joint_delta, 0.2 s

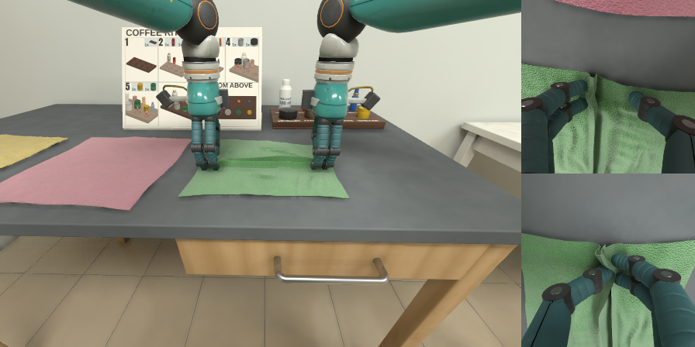R joints 84 34 -74 62 85 -83 -135, 566 -117 868, -1 0 -100, -100 1 1, 0, tips 0 -3 144, 12 11 147, -12 13 145. L joints 92 29 -89 52 -82 76 41, 583 102 867, -1 0 -100, 100 0 -1, 46, tips 0 32 145, 12 -31 146, -12 -31 147. Torso joints 483. Base. Head 0 32. Camera 197 0 1061, 85 0 -52, 0 -100 0

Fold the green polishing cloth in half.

R499499499497498503499500t500521487i500479490m500484493 L500498500496500501498493t500495500i500504500m500505500 B500500500
